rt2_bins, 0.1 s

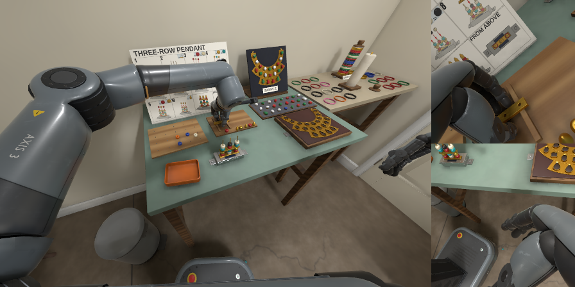R 265 -434 1015, -60 47 -65, 79 25 -56, 96, tips 17 -13 122, 29 106 123, 6 107 125, -18 107 121. L 647 -49 876, 6 1 -100, -96 -26 -6, 22, tips 16 -27 124, 25 -66 125, 6 -66 125, -13 -40 66. Base. Head -2 46. Camera 130 -3 1267, 69 -3 -72, -4 -100 0

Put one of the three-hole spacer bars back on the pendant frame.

0 128 128 128 128 128 128 0 128 128 128 128 128 128 128 128 128 128 128 128 128 128 128 128 128 128 223 128 127 128 128 129 128 128 129 128 128 128 128 128 128 128 128 128
